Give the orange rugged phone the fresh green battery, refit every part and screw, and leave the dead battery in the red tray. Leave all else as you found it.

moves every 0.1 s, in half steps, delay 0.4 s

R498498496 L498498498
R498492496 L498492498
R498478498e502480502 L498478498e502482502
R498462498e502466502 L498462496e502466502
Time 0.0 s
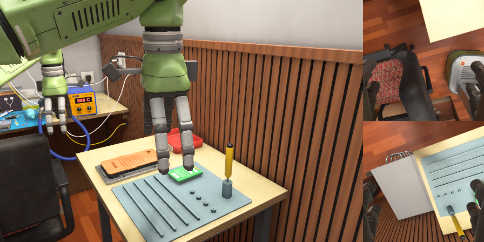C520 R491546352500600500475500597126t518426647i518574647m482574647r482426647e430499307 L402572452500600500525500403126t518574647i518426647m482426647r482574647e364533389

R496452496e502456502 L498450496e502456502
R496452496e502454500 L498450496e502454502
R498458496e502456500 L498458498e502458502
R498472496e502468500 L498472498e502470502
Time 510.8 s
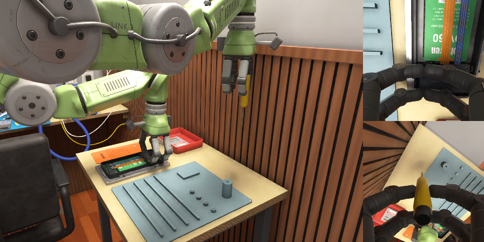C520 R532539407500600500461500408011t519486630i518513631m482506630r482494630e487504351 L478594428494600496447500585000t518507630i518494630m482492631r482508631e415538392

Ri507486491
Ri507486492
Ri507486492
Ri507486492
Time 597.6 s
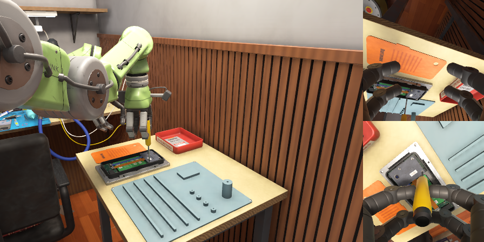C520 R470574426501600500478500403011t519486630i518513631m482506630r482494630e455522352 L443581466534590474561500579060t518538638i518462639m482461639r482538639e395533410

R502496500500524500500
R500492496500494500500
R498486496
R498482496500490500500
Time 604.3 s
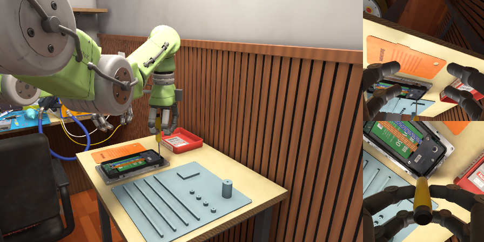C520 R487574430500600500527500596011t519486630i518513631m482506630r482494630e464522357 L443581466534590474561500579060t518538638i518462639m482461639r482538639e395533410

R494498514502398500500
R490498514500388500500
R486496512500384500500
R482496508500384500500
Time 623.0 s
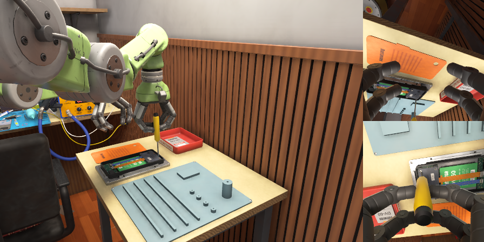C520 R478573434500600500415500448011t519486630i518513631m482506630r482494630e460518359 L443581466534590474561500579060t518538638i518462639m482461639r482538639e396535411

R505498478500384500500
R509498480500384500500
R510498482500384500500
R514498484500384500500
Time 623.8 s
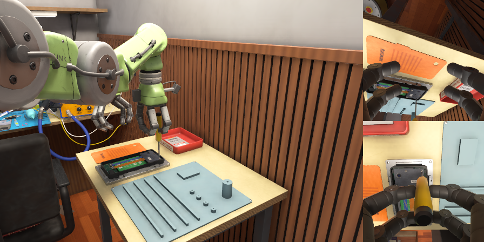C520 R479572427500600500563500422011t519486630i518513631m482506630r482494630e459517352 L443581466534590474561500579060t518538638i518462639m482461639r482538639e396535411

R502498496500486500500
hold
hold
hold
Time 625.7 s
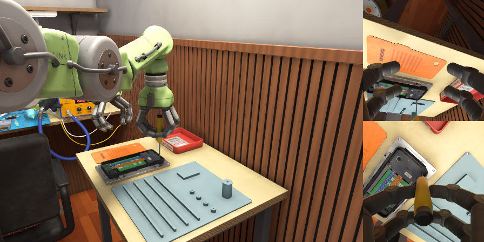C520 R482574426500600500596500473011t519486630i518513631m482506630r482494630e460515351 L443581466534590474561500579060t518538638i518462639m482461639r482538639e396535411

R488500514500618500500
R492500516500618500500
R496500516500618500500
R502500516502618500500
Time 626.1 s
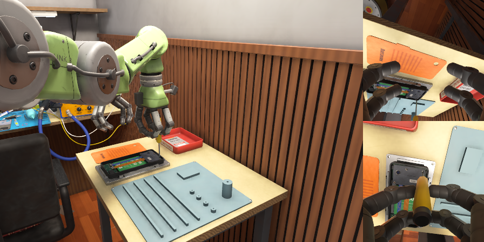C520 R478574428500600500551500414011t519486630i518513631m482506630r482494630e459517353 L443581466534590474561500579060t518538638i518462639m482461639r482538639e396535411

R506500516502618500500
R510500514500618500500
R512500512500618500500
R516500508500618500500
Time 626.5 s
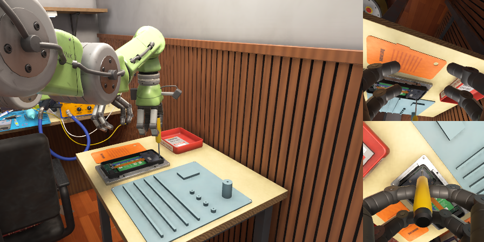C520 R477574431500600500478500403011t519486630i518513631m482506630r482494630e459517356 L443581466534590474561500579060t518538638i518462639m482461639r482538639e396535411

R518500504502618500500
R518500500502618500500
R518500496500618500500
R518500492500618500500t500508496i500486492
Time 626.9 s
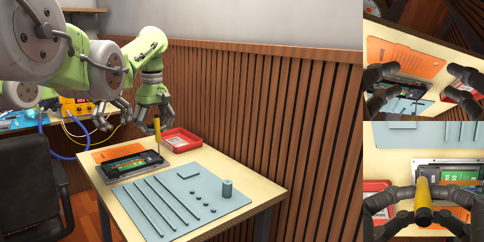C520 R479574435500600499407500464011t519486630i518513631m482506630r482494630e461516360 L443581466534590474561500579060t518538638i518462639m482461639r482538639e396536411

R518500488502616500500
R516500484502618500500
R512500482500618500500
R509500480500618500500
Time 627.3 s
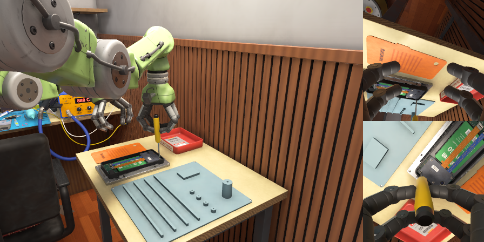C520 R483574435500600499412500548011t519486630i518513631m482506630r482494630e463517361 L443581466534590474561500579060t518538638i518462639m482461639r482538639e396536411

R507500478500614500500
R503500480500596500500
R500500484500570500500
R500496492500530500500
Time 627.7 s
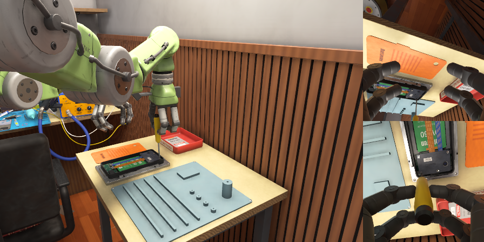C520 R486574432500600500479500598011t519486630i518513631m482506630r482494630e464520359 L443581466534590474561500579060t518538638i518462639m482461639r482538639e396536411

R500494498500496500500
R498492500
R498492498500490500500
R498494500500472500500
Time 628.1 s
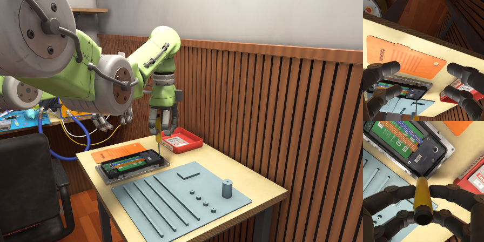C520 R487574430500600500530500596011t519486630i518513631m482506630r482494630e464522357 L443581466534590474561500579060t518538638i518462639m482461639r482538639e396536411

R500496506502446500500
R496496512502418500500
R492496514500398500500
R490496512500388500500
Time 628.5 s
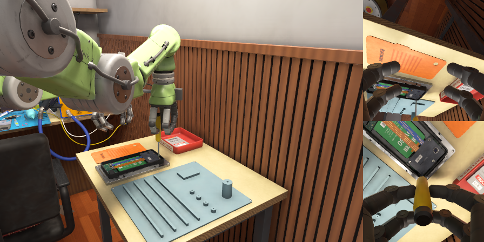C520 R486573430499600499521501598011t519486630i518513631m482506630r482494630e464521357 L443581466534590474561500579060t518538638i518462639m482461639r482538639e396536411

R486498510500384500500
R482498508502384500500
R480496503502384500500
R480498497500386500500
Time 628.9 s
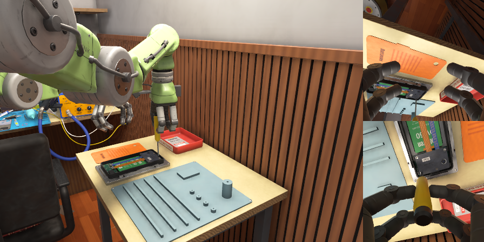C520 R485573433500600499459500591011t519486630i518513631m482506630r482494630e464519359 L443581466534590474561500579060t518538638i518462639m482461639r482538639e396536411

R482498494500386500500
R482498492500386500500
R482498488500384500500
R484496484500384500500
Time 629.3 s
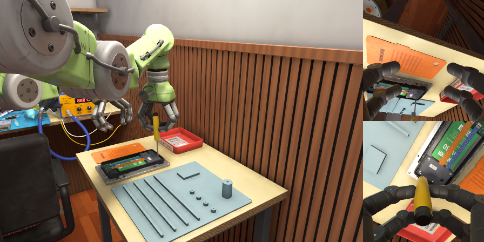C520 R481573435500600500402500519011t519486630i518513631m482506630r482494630e462517360 L443581466534590474561500579060t518538638i518462639m482461639r482538639e396536411

R488498482500384500500
R493498480500384500500
R497498478500384500500
R501498478500386500500
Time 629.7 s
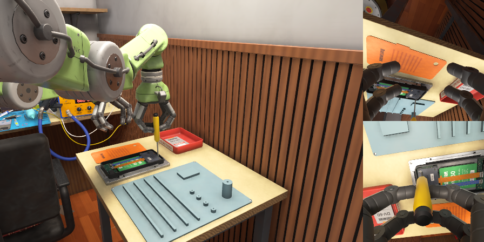C520 R478573434500600500415500448011t519486630i518513631m482506630r482494630e460517359 L443581466534590474561500579060t518538638i518462639m482461639r482538639e396536411

R505498478500386500500
R509498480500384500500
R510498482500384500500
R514498484500384500500
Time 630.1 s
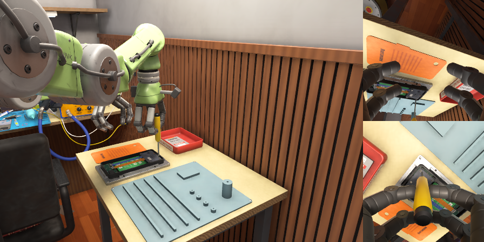C520 R477573430501600500483500402011t519486630i518513631m482506630r482494630e459518355 L443581466534590474561500579060t518538638i518462639m482461639r482538639e396535411

R516498488500388500500e508478496 Le502502502
R514498492500406500500
R512498494500430500500
R506498496500460500500
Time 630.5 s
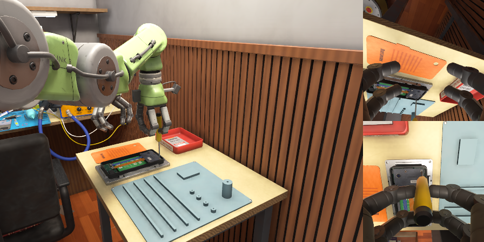C520 R479572426500600500562500422011t519486630i518513631m482506630r482494630e459517352 L443581466534590474561500579060t518538638i518462639m482461639r482538639e396535411

hold
hold
hold
hold
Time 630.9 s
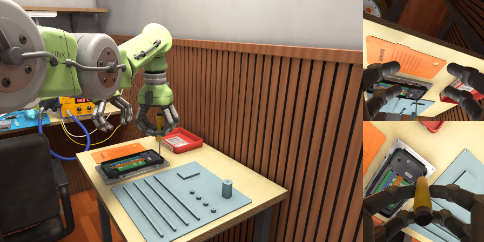C520 R482573425500600500596500473011t519486630i518513631m482506630r482494630e460514351 L443581466534590474561500579060t518538638i518462639m482461639r482538639e396536411

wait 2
R500500496
R500504498
R500506498
R498504498
R500504496
R500504496
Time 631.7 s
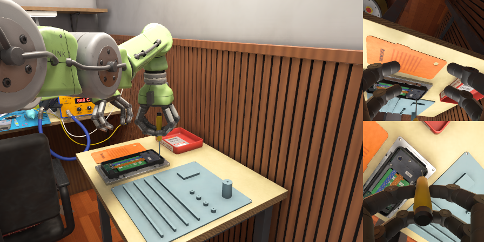C520 R482573425500600500597500475011t519486630i518513631m482506630r482494630e460514351 L443581466534590474561500579060t518538638i518462639m482461639r482538639e396536411

hold
hold
R494500498500526500500
R486500500500556500500
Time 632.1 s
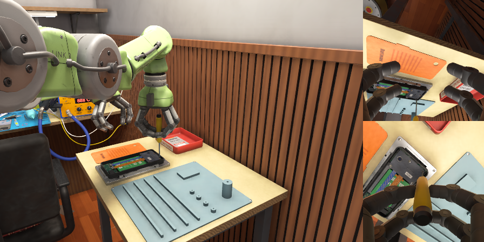C520 R482574426500600500597500475011t519486630i518513631m482506630r482494630e460514351 L443581466534590474561500579060t518538638i518462639m482461639r482538639e396536411

R484500504500584500500
R484500506500604500500
R484500510500616500500
R488500514500618500500
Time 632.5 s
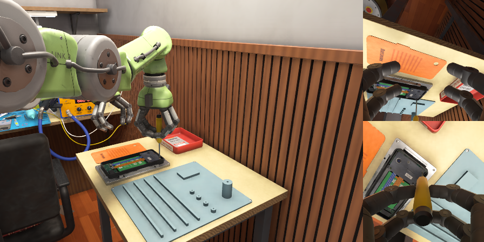C520 R481574426500600500593500463011t519486630i518513631m482506630r482494630e460514351 L443581466534590474561500579060t518538638i518462639m482461639r482538639e396536411

R492500516500618502500
R496500516502618502500
R500500516502618500500
R504500516500618500500
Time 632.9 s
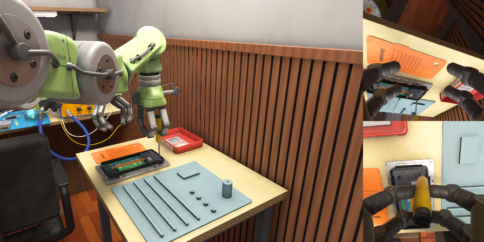C520 R478574428501600500541500409011t519486630i518513631m482506630r482494630e459517352 L443581466534590474561500579060t518538638i518462639m482461639r482538639e396536411

R510500514500618500500
R514500512500616500500
R516500508500618500500
R518500506500618500500
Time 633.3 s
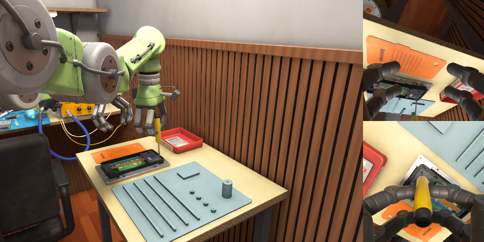C520 R477574433500600500447500415011t519486630i518513631m482506630r482494630e459517357 L443581466534590474561500579060t518538638i518462639m482461639r482538639e396536411

R518500502502618500500
R518500496502618500500
R518500492500618500500
R518500488500618500500
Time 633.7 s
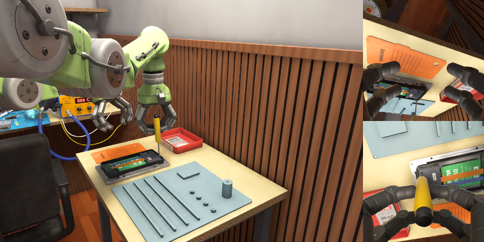C520 R480574435500600499403500474011t519486630i518513631m482506630r482494630e461516360 L443581466534590474561500579060t518538638i518462639m482461639r482538639e396536411

R516500484502616500500
R512500482502618500500
R509500480500618500500
R507500478500614500500
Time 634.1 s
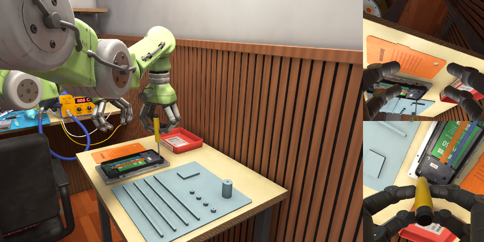C520 R484574435500600499418500557011t519486630i518513631m482506630r482494630e463516361 L443581466534590474561500579060t518538638i518462639m482461639r482538639e396536411

R503500480500596500500
R500500484500570500500
R500498492500530500500
R500494498500496500500
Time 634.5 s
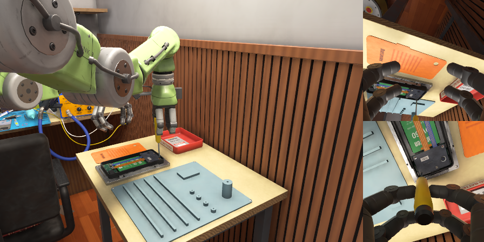C520 R487574431500600500500500600011t519486630i518513631m482506630r482494630e464520358 L443581466534590474561500579060t518538638i518462639m482461639r482538639e396536411

R500492500
R498492500500490500500
R498494502500472500500
R498496506500446500500
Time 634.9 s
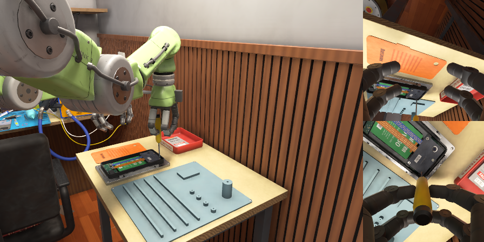C520 R487574430500600500529500596011t519486630i518513631m482506630r482494630e464522356 L443581466534590474561500579060t518538638i518462639m482461639r482538639e396536411

R496496510502418500500
R494496514502396500500
R490496514500388500500
R486496512500386500500
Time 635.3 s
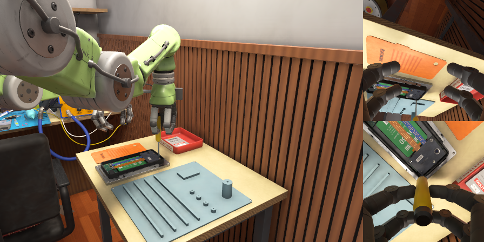C520 R487573431500600499512501599011t519486630i518513631m482506630r482494630e464521357 L443581466534590474561500579060t518538638i518462639m482461639r482538639e396536411

R482498506500384500500
R480498501502384500500
R480498497502384500500
R480498493500386500500
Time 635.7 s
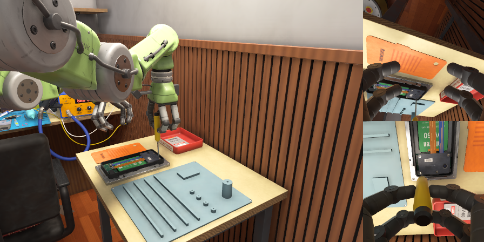C520 R485573434500600499441500581011t519486630i518513631m482506630r482494630e464517360 L443581466534590474561500579060t518538638i518462639m482461639r482538639e396536411

R482496492500386500500
R482498488500384500500
R484498486500384500500
R488498482500386500500
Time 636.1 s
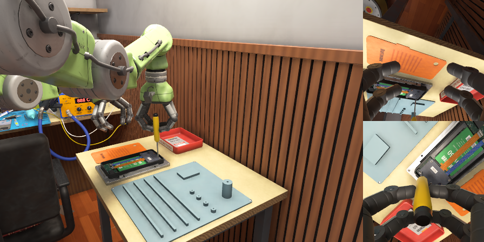C520 R481573435500600500400500509011t519486630i518513631m482506630r482494630e462516360 L443581466534590474561500579060t518538638i518462639m482461639r482538639e396536411

R493498480500384500500
R497498478500384500500
R501498478500384500500
R505498478500386500500
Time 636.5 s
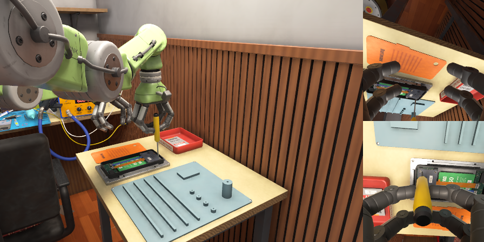C520 R477573433500600500435500424011t519486630i518513631m482506630r482494630e459517357 L443581466534590474561500579060t518538638i518462639m482461639r482538639e396536411

R509498478500384500500
R511498480500384500500
R512498484500384500500
R514498488500388500500
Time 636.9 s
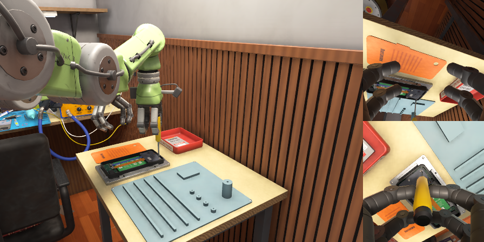C520 R477573429500600500514500401011t519486630i518513631m482506630r482494630e459517353 L443581466534590474561500579060t518538638i518462639m482461639r482538639e396536411

R514496492500406500500e508478498 Le502502502
R512498494500430500500
R508498496500460500500
hold
